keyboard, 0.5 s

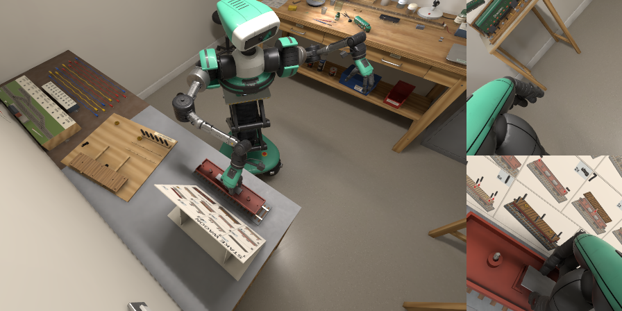R -37 909 413, 9 100 2, -63 7 -77, 14, tips 16 26 124, 15 65 125, 7 45 62, -10 43 56, -22 42 51. L 603 797 939, 0 100 0, -58 -1 82, 96, tips 15 12 123, 21 -106 124, 4 -106 125, -13 -107 122, -28 -104 102. Base. Camera 1826, -5 84 55, 100 5 0

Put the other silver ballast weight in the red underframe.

R> d3 f4 w1 k2 j4 x14
